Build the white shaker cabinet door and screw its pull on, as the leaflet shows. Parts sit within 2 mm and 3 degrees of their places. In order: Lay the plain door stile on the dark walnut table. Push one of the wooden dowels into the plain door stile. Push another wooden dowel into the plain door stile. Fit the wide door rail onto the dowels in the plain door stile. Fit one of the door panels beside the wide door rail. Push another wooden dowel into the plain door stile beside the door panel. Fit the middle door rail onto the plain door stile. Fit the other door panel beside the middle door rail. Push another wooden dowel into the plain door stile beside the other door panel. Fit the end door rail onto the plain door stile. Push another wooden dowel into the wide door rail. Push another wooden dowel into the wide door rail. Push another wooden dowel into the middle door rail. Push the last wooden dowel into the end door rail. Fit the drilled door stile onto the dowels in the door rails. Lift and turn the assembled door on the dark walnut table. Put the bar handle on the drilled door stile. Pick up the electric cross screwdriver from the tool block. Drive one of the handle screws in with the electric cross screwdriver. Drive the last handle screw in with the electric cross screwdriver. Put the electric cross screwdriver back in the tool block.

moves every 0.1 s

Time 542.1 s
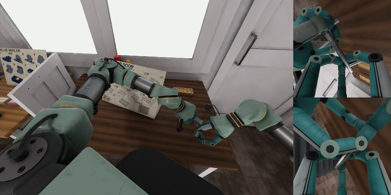C544 R558622310429570493569571512009t500487634i512507634m490506634e621587247 L561617329569572504428570495006t500517632i503495631m491494630e456561351 E532544

Rt500507493i488493490m511494490
Rt500509492i485491488m513492488
Rt500509494i487492490m512493490
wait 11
Lt500491495i492508492m507505494
Lt500497498i502502497m500501498
Lt500504500i513496501m492496502
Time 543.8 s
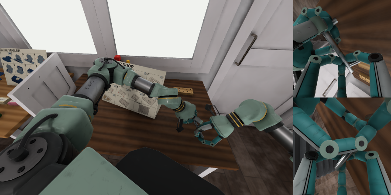C544 R558622310429570493569571512007t500488632i510506632m491505632e621587247 L561617330569572504428569495008t500517632i504494630m491493630e456561351 E532544

Lt500506501i516494502m489495503
Lt500506501i517494502m489495503
Rt500509494i487492489m514494489 Li509496502m494497502
Rt500510493i485491488m515493488 Lt500501500i503499500m498499500
Rt500512492i484490486m517492486
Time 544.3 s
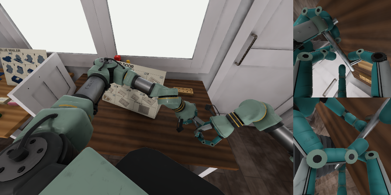C544 R558622310429570493569571512007t500488632i510506632m491505632e621587247 L561617329569572504428570495031t500523633i521488633m480489633e456561351 E532544

Ri483489485m518491485
hold
Rt500511492i484490486m516492486 L497497499
Rt500512491i483489484m518491484 L494493499
L487486498
